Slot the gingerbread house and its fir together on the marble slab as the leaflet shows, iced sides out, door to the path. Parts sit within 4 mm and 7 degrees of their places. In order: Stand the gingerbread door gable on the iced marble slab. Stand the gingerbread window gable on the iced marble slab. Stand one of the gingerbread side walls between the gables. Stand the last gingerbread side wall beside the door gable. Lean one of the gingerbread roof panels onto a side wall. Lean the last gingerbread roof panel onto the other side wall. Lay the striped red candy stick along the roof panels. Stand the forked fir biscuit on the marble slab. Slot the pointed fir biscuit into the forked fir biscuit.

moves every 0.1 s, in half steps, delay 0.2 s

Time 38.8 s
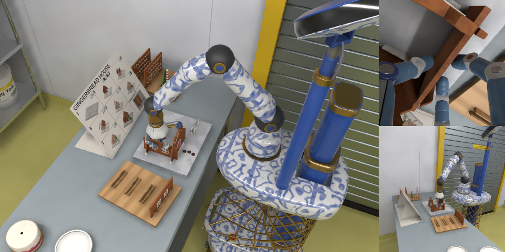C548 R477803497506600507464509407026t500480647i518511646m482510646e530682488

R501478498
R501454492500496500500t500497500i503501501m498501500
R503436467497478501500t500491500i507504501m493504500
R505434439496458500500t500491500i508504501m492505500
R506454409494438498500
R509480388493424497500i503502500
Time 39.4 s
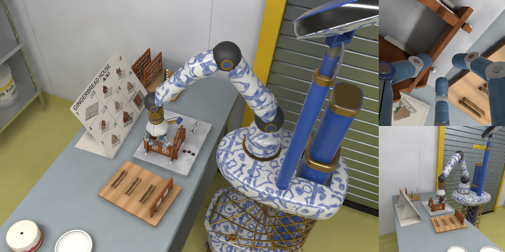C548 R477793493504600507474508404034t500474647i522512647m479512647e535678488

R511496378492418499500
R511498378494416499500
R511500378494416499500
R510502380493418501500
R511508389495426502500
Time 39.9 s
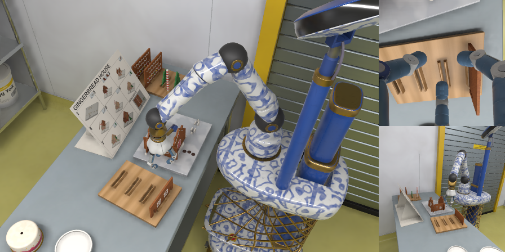C548 R479788463502600504543503410044t500470647i526515647m474515647e539676482

R508512405495436502500
R505520433497454501500
R502522460497472501500
R503514482497488501500
R502504496
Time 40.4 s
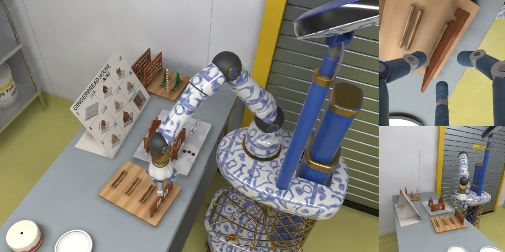C548 R481792439500600502585501447044t500470647i526515647m474515647e534680476

hold
hold
R498514499t500503500i497498500m503498500
R498528499t500505500i495497500m505497500
R498538499t500505500
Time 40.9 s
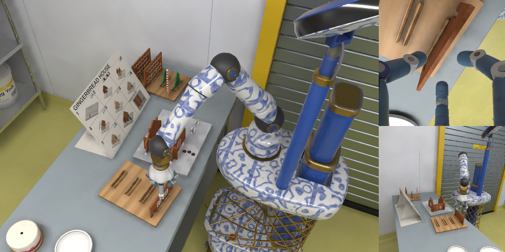C548 R481793437499600501586501450044t500470647i526515647m474515647e533680476

R500540500499500502500t500505500i495497500m505497500
R502536501t500503500i498499500m502499500
R500526500t500504499i494497498m505497498
R500512500t500502500i498499500m502499500
Rt500502500i496498499m503498499
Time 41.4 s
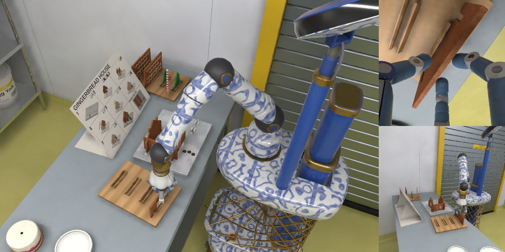C548 R481803437499600501587501450031t500477647i520512647m480512647e528684474

Rt500505498i494496497m506496497
Rt500504500i497498500m503498500
R500500500t500504501i497498501m502499501
Rm500500502
Rt500504501i497498501m502499501
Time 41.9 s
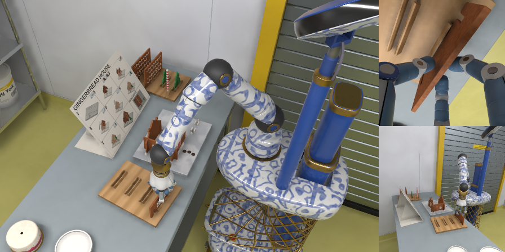C548 R481804437499600501587502450018t500482646i514508645m485509645e528685474

Rt500505500i496498500m504498500
Rt500506500i495497500m504498500
Rt500502500i495497500m504497500
Rt500500499i500499499m504497500
Rm505497500
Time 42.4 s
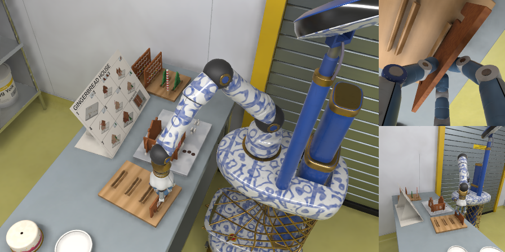C548 R481804437499600501587502450011t500487648i511507648m488508647e528685474

Rm505497500
Rt500502499i498499499m502499499
Rt500506498i494496498m504496497
Rt500510496i490494495m508494494
Rt500511495i489493494m510493493
